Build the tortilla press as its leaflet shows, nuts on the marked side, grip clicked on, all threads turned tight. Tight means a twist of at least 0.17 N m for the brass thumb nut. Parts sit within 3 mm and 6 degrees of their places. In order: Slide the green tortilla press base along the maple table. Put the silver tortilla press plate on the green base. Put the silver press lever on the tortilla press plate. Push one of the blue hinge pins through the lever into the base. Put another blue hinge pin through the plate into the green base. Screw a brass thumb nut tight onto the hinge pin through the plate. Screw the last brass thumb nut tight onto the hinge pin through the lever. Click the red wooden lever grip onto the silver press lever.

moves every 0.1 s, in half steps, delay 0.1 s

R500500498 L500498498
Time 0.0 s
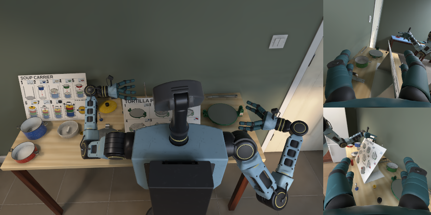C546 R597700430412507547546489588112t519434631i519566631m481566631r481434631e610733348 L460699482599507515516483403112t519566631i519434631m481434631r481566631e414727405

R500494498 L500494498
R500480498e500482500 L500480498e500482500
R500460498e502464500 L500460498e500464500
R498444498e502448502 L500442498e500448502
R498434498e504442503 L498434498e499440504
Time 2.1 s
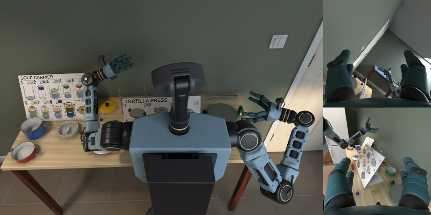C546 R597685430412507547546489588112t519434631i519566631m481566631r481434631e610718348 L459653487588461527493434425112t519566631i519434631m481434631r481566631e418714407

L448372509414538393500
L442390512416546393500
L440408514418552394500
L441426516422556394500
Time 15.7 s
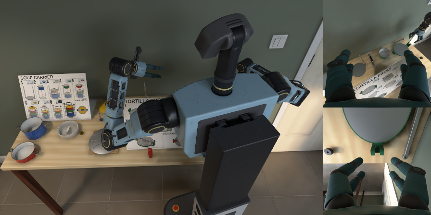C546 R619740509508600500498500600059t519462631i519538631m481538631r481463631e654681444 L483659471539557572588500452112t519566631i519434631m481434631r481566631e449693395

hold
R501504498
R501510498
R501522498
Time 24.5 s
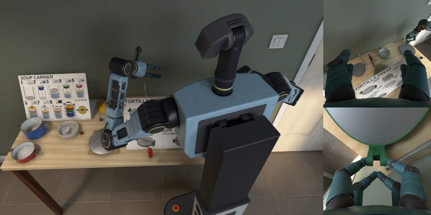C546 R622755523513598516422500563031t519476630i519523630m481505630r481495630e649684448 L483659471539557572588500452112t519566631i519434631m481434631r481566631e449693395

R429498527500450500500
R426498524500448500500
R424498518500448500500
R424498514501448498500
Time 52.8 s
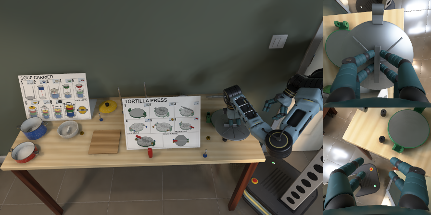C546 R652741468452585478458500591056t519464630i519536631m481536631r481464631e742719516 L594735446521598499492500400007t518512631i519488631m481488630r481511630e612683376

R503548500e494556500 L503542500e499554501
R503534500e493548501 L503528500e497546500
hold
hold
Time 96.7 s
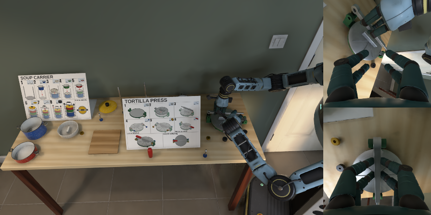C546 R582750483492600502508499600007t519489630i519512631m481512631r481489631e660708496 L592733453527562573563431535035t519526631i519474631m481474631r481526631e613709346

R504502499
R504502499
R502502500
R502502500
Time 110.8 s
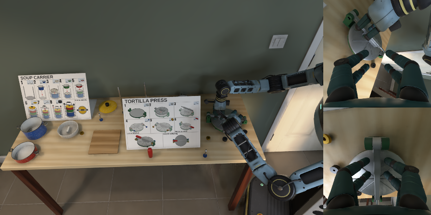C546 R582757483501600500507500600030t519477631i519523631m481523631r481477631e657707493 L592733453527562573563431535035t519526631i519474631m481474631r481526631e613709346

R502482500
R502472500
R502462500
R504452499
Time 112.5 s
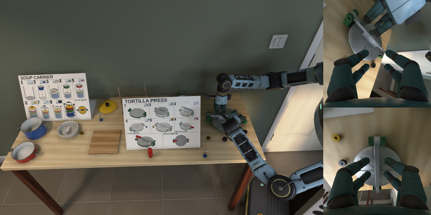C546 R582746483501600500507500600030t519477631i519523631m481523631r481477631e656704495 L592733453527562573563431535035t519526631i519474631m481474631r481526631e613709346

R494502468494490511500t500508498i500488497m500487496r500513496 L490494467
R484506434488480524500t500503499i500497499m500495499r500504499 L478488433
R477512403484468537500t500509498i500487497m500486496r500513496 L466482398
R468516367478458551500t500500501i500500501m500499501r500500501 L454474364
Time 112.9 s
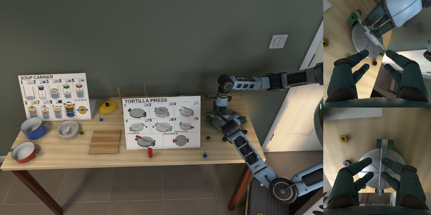C546 R580746477494600496500504600019t519482630i519517629m481516629r481484629e657706494 L590732448527562574563431535035t519526631i519474631m481474631r481526631e613709342

R465520346478452561500t500498501i500504502m500505502r500495502e536552475 L448472343
R460522330478450569500t500495502e538554471 L448470341
R459524326480450573500r500494502e538552465 L452472354
R461522336484454572500e533546460 L464478389
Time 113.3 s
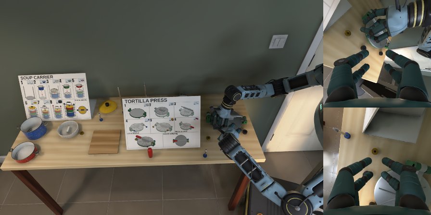C546 R573750453467592481473510596022t519481631i519519631m481518631r481482631e662713491 L582728424527562574564431535035t519526631i519474631m481474631r481526631e616705327

R466520356487460567500 L474484423
R476514388491470552500 L486492456
R484510424494478538500 L494494477
R492504457496488523500
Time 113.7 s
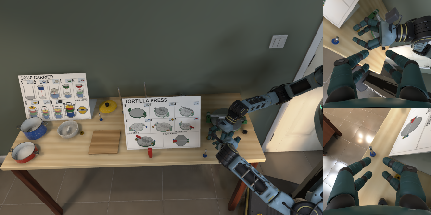C546 R567753431444576466451503587024t519480631i519520631m481520631r481480631e666719484 L577726411527562574564431535035t519526631i519474631m481474631r481526631e618701319

R498502478 L502498498
R501500492499498506500
hold
hold
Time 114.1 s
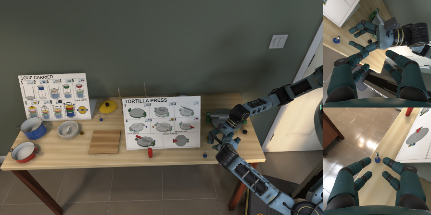C546 R566753427440571463448501585024t519480631i519520631m481520631r481480631e667721482 L577726411527562574563431535035t519526631i519474631m481474631r481526631e618701318

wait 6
R503500504 L503498504
hold
hold
hold
L504500501
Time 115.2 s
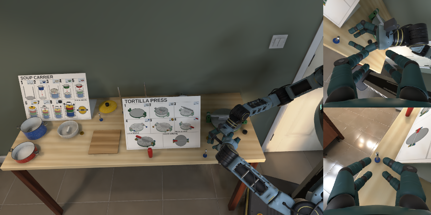C546 R566753427440571463448500585024t519480631i519520631m481520631r481480631e667721482 L577726411527562573563431535035t519526631i519474631m481474631r481526631e618701319

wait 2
R500502500t500503500i500496500m500497500r500503500
R498508498t500505499i500492498m500492498r500508498 L502498502
R491518494t500503500i500497500m500497500r500503500
R486528490500500502500t500507498i500490497m500490497r500511497
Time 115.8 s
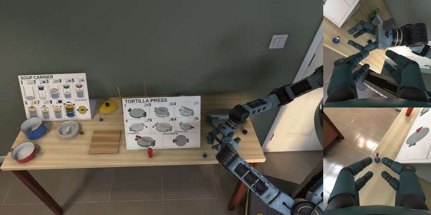C546 R566754427440571463448500585017t519483631i519516630m481516630r481484631e667721482 L577726411527562573563431535035t519526631i519474631m481474631r481526631e618701319

R481538487t500500501i500501501m500501501r500499501
R477546486i500502501m500502501r500498501
R477546486t500497501
R479542487
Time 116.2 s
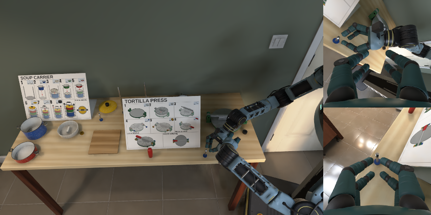C546 R562760425440571463448500585014t519484631i519515631m481515631r481485631e665721479 L577726411527562573563431535035t519526631i519474631m481474631r481526631e618701319

R484530491
R491520495
R496510499
R500506500
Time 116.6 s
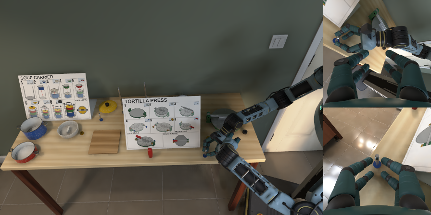C546 R559765423440571463448500585017t519483631i519516631m481516631r481484631e663719475 L577726411527562573563431535035t519526631i519474631m481474631r481526631e618701319

hold
hold
Rr500499500
hold
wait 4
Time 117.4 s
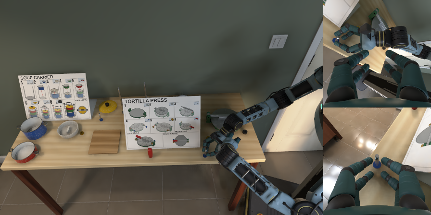C546 R559766423440571463448500585017t519483631i519516631m481516631r481484631e662719474 L577726411527562573564431535035t519526631i519474631m481474631r481526631e618701319

R500504502
Rr500499501
Rm500501501
hold
Rm500502501
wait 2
Rt500505500i500495500m500496500r500505500
Rm500495500
Rt500505500i500495500
Rt500505500i500495500m500495500r500506500
R502506502t500505500i500495500m500495500
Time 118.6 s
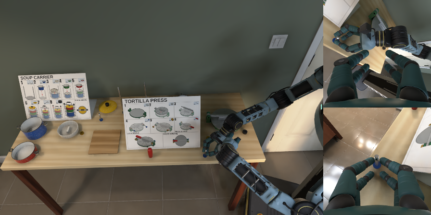C546 R559765423440571463448500585008t519488631i519512631m481513631r481486631e662719474 L577726411527562574563431535035t519526631i519474631m481474631r481526631e618701319

Rt500503500i500495500m500495500r500506500
Rt500500499i500500499m500494500r500506500
Ri500500499m500495500r500507499
Rt500500499r500507499
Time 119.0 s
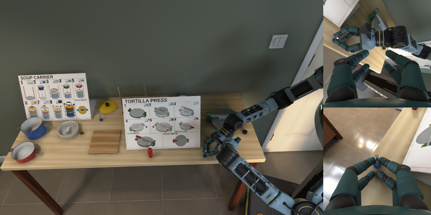C546 R559765423440571463448500585005t519490632i519511632m481508631r481488632e662719474 L577726411527562574564431535035t519526631i519474631m481474631r481526631e618701319

Rt500503499i500495499m500498499r500504498
Rt500506498i500490496m500494496r500508496
Rt500509497i500486494m500490494r500512494
R501504504
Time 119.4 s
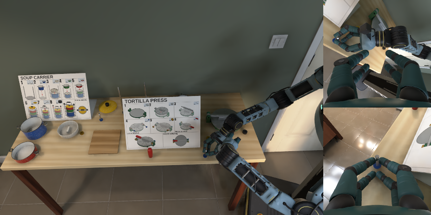C546 R559765423440571463448500585004t519490631i519510631m481504631r481490631e662719474 L577726411527562574563431535035t519526631i519474631m481474631r481526631e618701319

R503500504i500488495
R503490504
R503476504r500511495
R502460502t500506497i500490496m500494497r500509496
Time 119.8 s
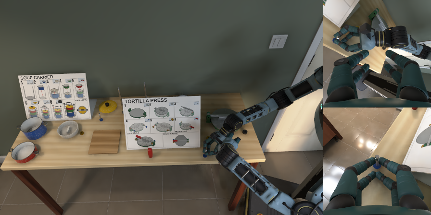C546 R559766423440571463448500585003t519491631i519510631m481503630r481491630e662719474 L577726411527562574563431535035t519526631i519474631m481474631r481526631e618701319

R502446502t500504499i500493498m500497499r500506498
R504448501t500503499i500494498m500498499r500505499
R502456502
R502468500e494492509
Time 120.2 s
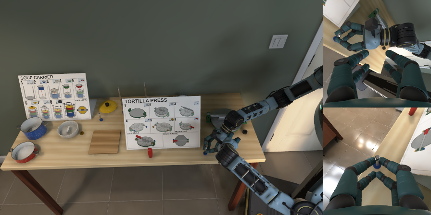C546 R559759423440571463448500585004t519490631i519510631m481504630r481492631e662719476 L577726411527562574563431535035t519526631i519474631m481474631r481526631e618701319

hold
hold
hold
hold
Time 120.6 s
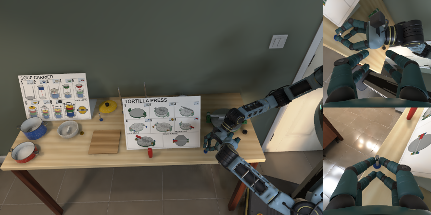C546 R559755423440571463448500585004t519490631i519510631m481505630r481492631e662718477 L577726411527562574563431535035t519526631i519474631m481474631r481526631e618701319

R512490508496498501500 L505498503503504506500
R522478519494496501500 L507496507508512513500
R543458535488492502500 L511492514519524525500
R564438552482488501500i500493497m500496498 L516488520529534536500
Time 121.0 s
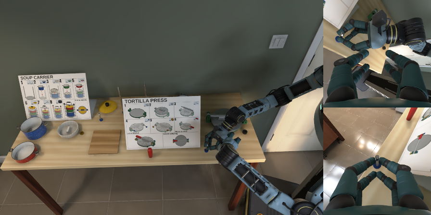C546 R561753424440570461447501585004t519490631i519510631m481505630r481492631e662719478 L577726411528561574567432531035t519526631i519474631m481474631r481526631e618701319

R583418569476482502500t500505498i500492497m500494498r500506497 L519486527539544550500
R597404580474480501500i500491496m500493497r500507496 L521484529545550559500
R607394587472476501500t500506497i500490496m500492497r500508496 L524484532550552566500
R609388588470476501500t500507497i500489495m500491496r500509496 L524482532553552570500
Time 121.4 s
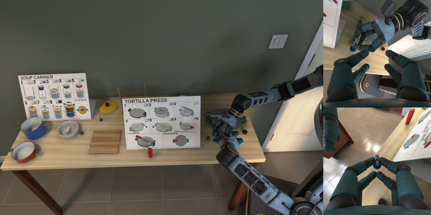C546 R573741435443564449440510580004t519491631i519510631m481504630r481492631e672721491 L580723415531553579587450500035t519526631i519474631m481474631r481526631e619704320

R611388588470474501500t500508497i500488495r500510496 L524482534555550571500
R611388588470474501500t500507497m500491495r500510495 L522482533556548573500
R611388588469474499500 L522482533558546575500
R611390586467474500500 L524482532558542575500
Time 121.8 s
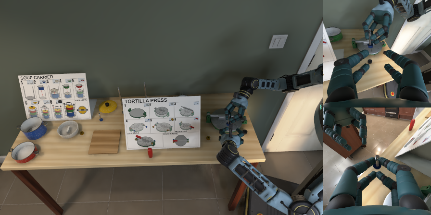C546 R590724448450554433431522569003t519491631i519510631m481504630r481492631e686718506 L583720421534542584594491466035t519526631i519474631m481474631r481526631e621709324

R603396579469476499500 L524482532558538577500
R592408571474478501500 L524484534560534577500e513528530
R570428553480484502500 L524482532561532579500e516528532
R549450536486488500500 L522482533563530578500e516528536
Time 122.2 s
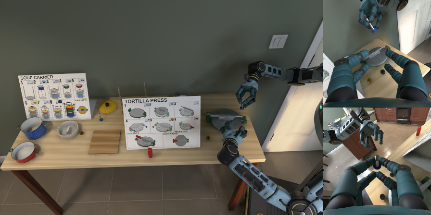C546 R606708461458543420424531557003t519491631i519510631m481504630r481492630e698713514 L587718426538529588578541453035t519526631i519474631m481474631r481526631e624714329

R528470519 L522482531563526580500
R514484512 L522482533563522580500
R507492505t500506498i500490496m500493497r500508497 L522484533563518580500
R504496501498498500500t500503499i500493497m500496498r500505498 L524484532563514580500
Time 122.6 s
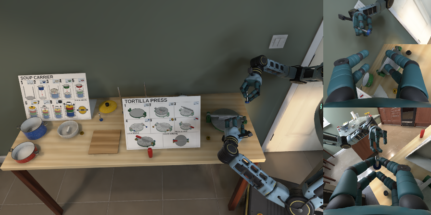C546 R610703464461539417422534552002t519491631i519510631m481504630r481492630e702711516 L590715432541516590544583465035t519526631i519474631m481474631r481526631e626719334

Ri500494498m500497499r500504499 L524484532565512582500
L524482532565508582500
L524482532565506582500
L522482533565502580500
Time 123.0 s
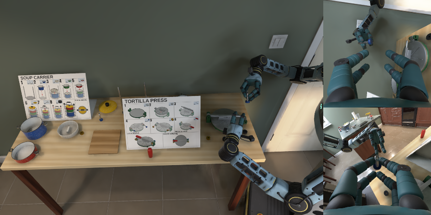C546 R611703465462539416421534551003t519491631i519510631m481505630r481492631e702711516 L594712437543503590501600497035t519526631i519474631m481474631r481526631e630723341

L522482533567498580500
L524482532567494580500
L524482532567490580500
L524484530565488578500
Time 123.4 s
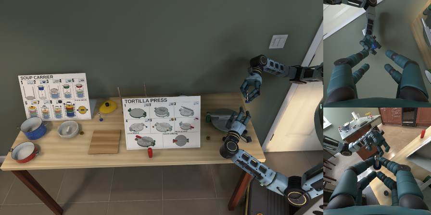C546 R611703465462539416421534551003t519491631i519510631m481505630r481492631e702711516 L597709442544489589459586531035t519526631i519474631m481474631r481526631e635727349

L521484529562486572500
L519486525554486566500
L516488520543488549500
L512492512531492535500e505502517
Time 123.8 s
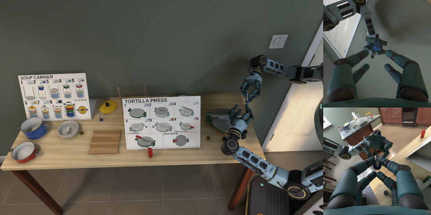C546 R611703465462539416421534551003t519491631i519510631m481505630r481492631e702711516 L600706447544477587429550549035t519526631i519474631m481474631r481526631e639729357

L507494507e501500508
L504496501508498511500
hold
hold
